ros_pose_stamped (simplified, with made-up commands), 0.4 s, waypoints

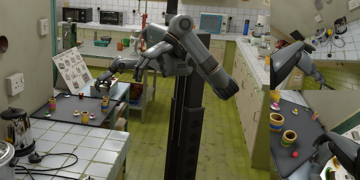R 287 -423 86, 0 -7 -100, 99 -11 1, 39, tips 17 19 124, 26 74 125, 6 75 124, -13 40 66. L 381 471 458, 0 0 -100, -100 0 0, 96, tips 17 13 122, 29 -106 123, 6 -107 125, -18 -107 121. Base. Camera 879 1476 791, -38 -87 -33, -92 38 5
right_pose: {position: {x: 0.2872, y: -0.4227, z: 0.0855}, orientation: {x: 0.745, y: 0.666, z: -0.025, w: 0.026}}
right_gripper: {position: 0.0391}
right_thumb: {thumb_x: 0.0169, thumb_y: 0.0189, thumb_z: 0.1236}
right_index: {index_x: 0.0260, index_y: 0.0742, index_z: 0.1247}
right_middle: {middle_x: 0.0056, middle_y: 0.0747, middle_z: 0.1243}
right_ring: {ring_x: -0.0131, ring_y: 0.0404, ring_z: 0.0663}
left_pose: {position: {x: 0.3811, y: 0.4713, z: 0.4577}, orientation: {x: -0.707, y: 0.707, z: 0.000, w: 0.000}}
left_gripper: {position: 0.0960}
left_thumb: {thumb_x: 0.0169, thumb_y: 0.0126, thumb_z: 0.1220}
left_index: {index_x: 0.0291, index_y: -0.1060, index_z: 0.1235}
left_middle: {middle_x: 0.0056, middle_y: -0.1069, middle_z: 0.1246}
left_ring: {ring_x: -0.0180, ring_y: -0.1070, ring_z: 0.1210}
base: {forward: 0.0000, left: 0.0000, turn_left: 0.000}

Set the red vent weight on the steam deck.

right_pose: {position: {x: 0.2711, y: -0.3816, z: 0.0596}, orientation: {x: 0.739, y: 0.674, z: 0.002, w: 0.005}}
right_gripper: {position: 0.0328}
right_thumb: {thumb_x: 0.0169, thumb_y: 0.0238, thumb_z: 0.1226}
right_index: {index_x: 0.0259, index_y: 0.0701, index_z: 0.1237}
right_middle: {middle_x: 0.0056, middle_y: 0.0711, middle_z: 0.1238}
right_ring: {ring_x: -0.0131, ring_y: 0.0394, ring_z: 0.0662}
left_pose: {position: {x: 0.3810, y: 0.4715, z: 0.4576}, orientation: {x: -0.707, y: 0.707, z: 0.000, w: 0.000}}
